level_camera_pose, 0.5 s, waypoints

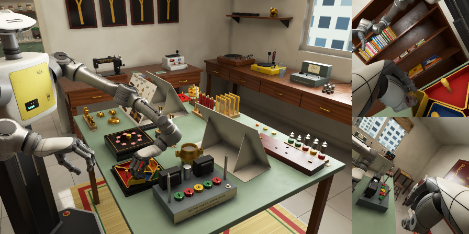R -295 473 680, 42 91 7, 89 -42 15, 27, tips 15 29 134, 25 72 136, 6 72 135, -11 73 131. L -184 703 957, -32 92 -21, 75 38 54, 8, tips 17 -39 135, 25 -62 136, 6 -64 135, -11 -58 131. Base. Camera 784, -1 41 91, 100 2 0
R426618420542591507589458515027t500500500i500500500m500500500r500500500 L454676489468592479575538554008t500500500i500500500m500500500r500500500 B500500500

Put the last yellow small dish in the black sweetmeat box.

L454676489473595483577532555000t499495498i500502499m500502499
